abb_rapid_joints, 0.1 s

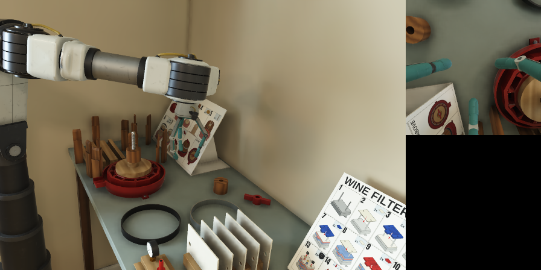R joints 82 59 -93 96 -95 81 95, 500 -276 144, -1 1 -100, -54 84 1, 72, tips 0 -43 199, 37 21 199, -37 21 200. Torso joints 492. Base. Camera -320 -1073 674, 70 61 -37, 67 -74 6
MoveAbsJ [81.9,58.9,-92.9,96.0,-94.8,80.9,94.8], vmax, fine, tool0;
g_MoveTo 72.0;
Set_thumb [0.0,-42.6,199.1];
Set_index [36.6,20.9,199.3];
Set_middle [-36.7,21.3,199.5];
Set_torso [491.5];
Set_base [0.0,0.0,0.0];

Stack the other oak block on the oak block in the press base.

MoveAbsJ [79.4,58.5,-92.7,84.8,-94.6,77.8,84.2], vmax, fine, tool0;
g_MoveTo 72.4;
Set_thumb [0.0,-42.3,199.1];
Set_index [36.9,21.0,199.3];
Set_middle [-36.9,21.1,199.6];
